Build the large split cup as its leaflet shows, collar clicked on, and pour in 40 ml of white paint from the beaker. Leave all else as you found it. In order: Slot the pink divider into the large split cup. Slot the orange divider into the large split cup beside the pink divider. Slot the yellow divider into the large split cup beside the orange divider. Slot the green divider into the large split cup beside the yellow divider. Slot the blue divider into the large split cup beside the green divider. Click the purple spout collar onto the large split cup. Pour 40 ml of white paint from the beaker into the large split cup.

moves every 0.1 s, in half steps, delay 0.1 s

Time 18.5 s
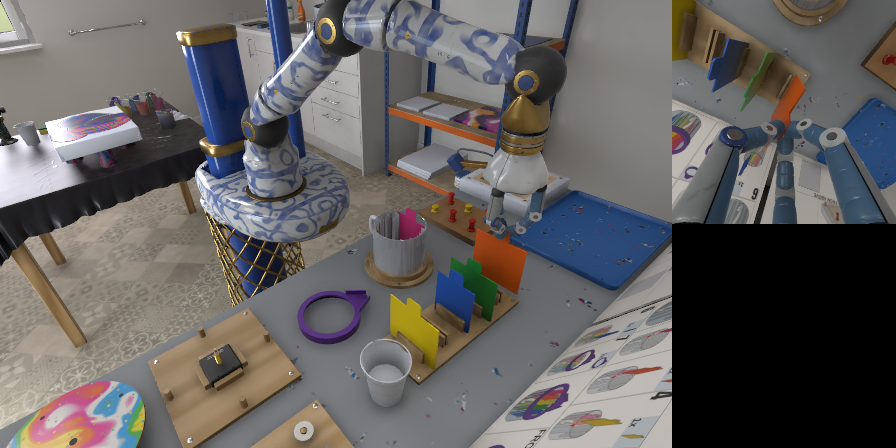C535 R566596383500600500580500560000t500493645i505505644m495505644e505523435

R468414527
R445438548
R426466565
R420488571
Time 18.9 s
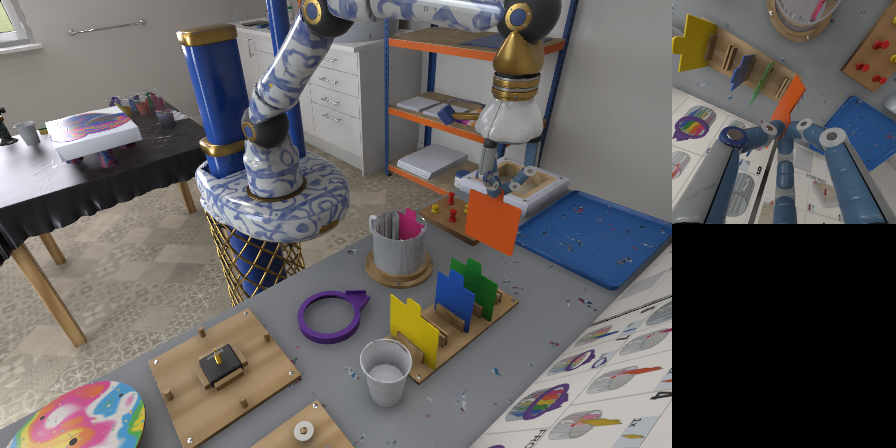C535 R560579389501600499580500560000t500493645i505505644m495505644e497514441

R418498571
R417498574
R417498574
R423502569
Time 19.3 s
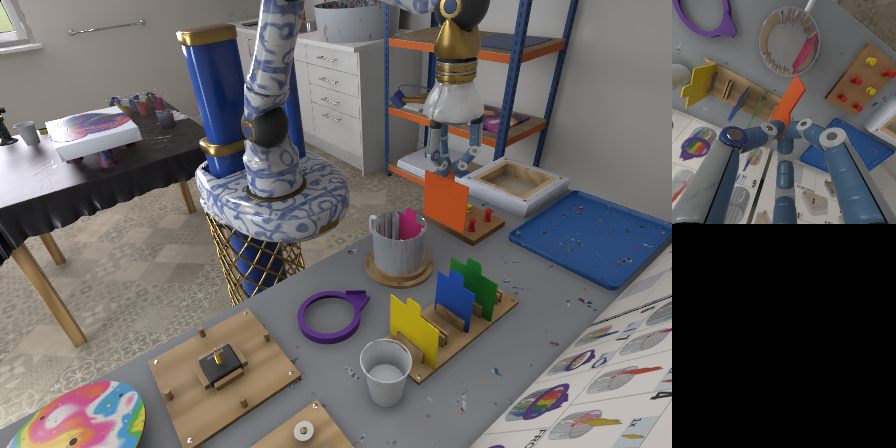C535 R543577404501600499580500560000t500493645i505505644m495505644e481501455

R446516550
R469526529
R488520512
R495508502503500501500
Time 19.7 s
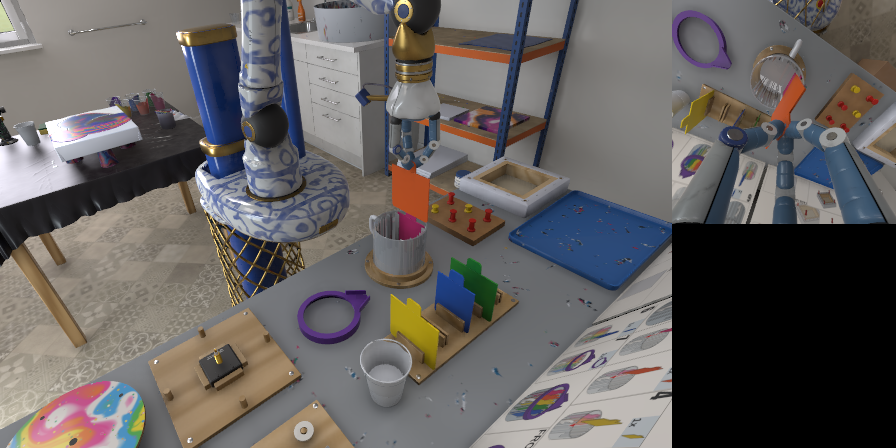C535 R531580415501600499580500560000t500493645i505505644m495505644e470496464

hold
R500500500
R500500500
R500510500501502502500
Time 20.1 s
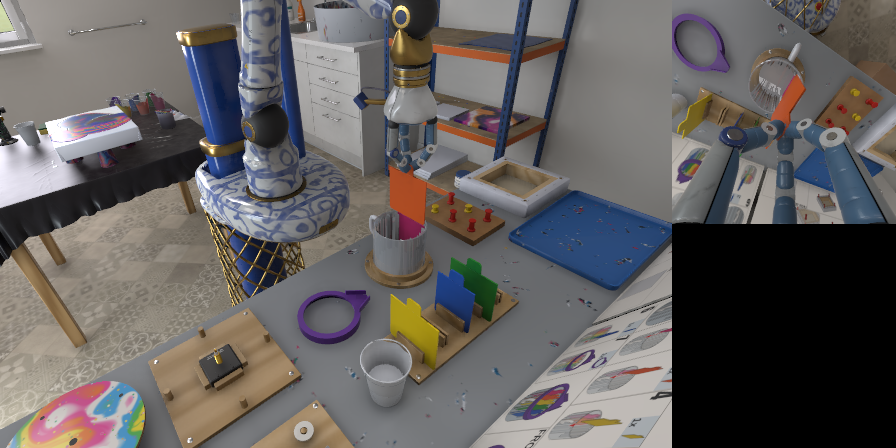C535 R531581415500600500580500560000t500493645i505505644m495505644e470496464

R499522498502502504500
R500526500
R500526500
R498532501
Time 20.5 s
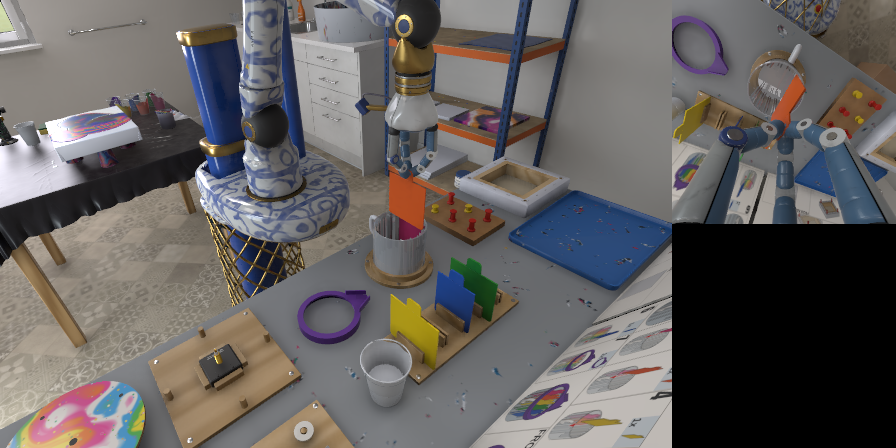C535 R531585415499600501581501559000t500493645i505505644m495505644e471497462

R500540500
R500552500
R500562500
R500560500
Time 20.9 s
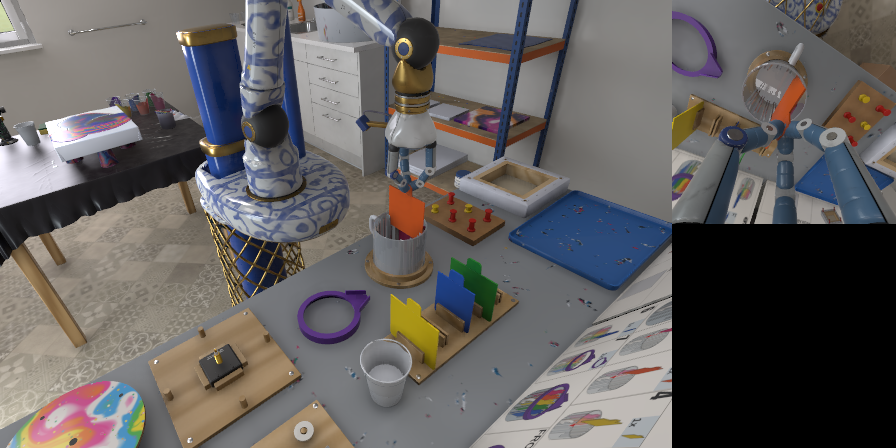C535 R531593415499600501581501559000t500493645i505505644m495505644e474497460

R500550500
R498536501
R498526501
R500514500
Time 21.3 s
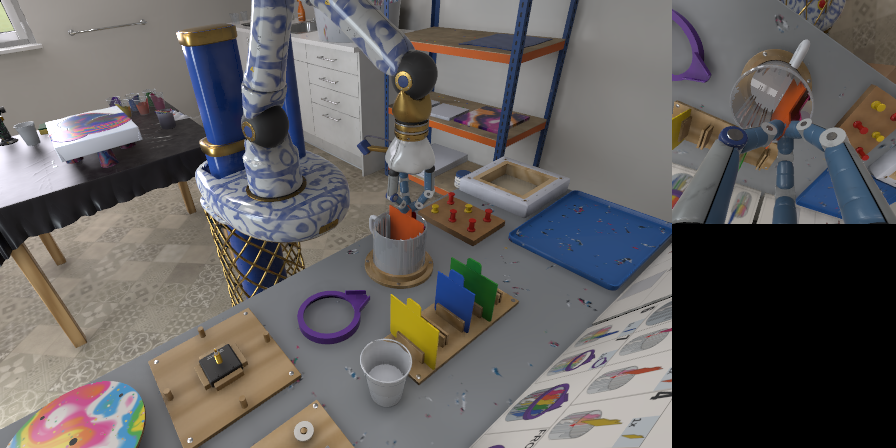C535 R531605415498600501581501559000t500493645i505505644m495505644e478499457

hold
hold
hold
Rt500514492i484490488m516490488
R499502498t500501500i499500500m501500500
